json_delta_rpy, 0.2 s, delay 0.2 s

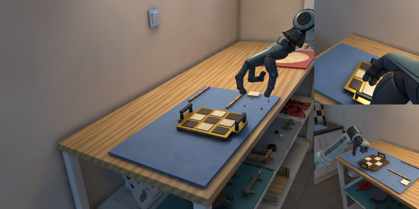R 435 -45 179, -3 39 -92, 100 7 0, 60, tips 19 17 148, 31 95 150, 9 96 149, -13 48 79. Camera 101 884 559, 58 -71 -39, -79 -60 -9

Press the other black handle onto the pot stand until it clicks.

{"done": true}
